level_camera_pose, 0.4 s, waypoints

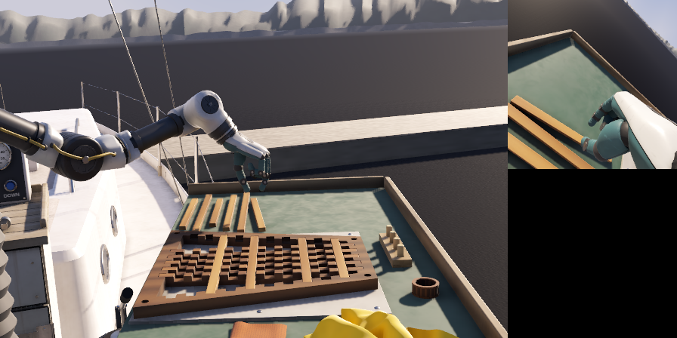R -16 370 1498, 2 100 0, 100 -2 7, 10, tips 15 29 125, 15 65 125, 7 43 74, -10 40 66, -21 39 60. Base. Camera 448, -1 21 98, 100 5 0
R496592625502600500600498507010t500500500i500500500m500500500r500500500l500500500 B500500500

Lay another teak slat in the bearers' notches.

R497593625502600500600498506009r500500499l501500499 B502499500
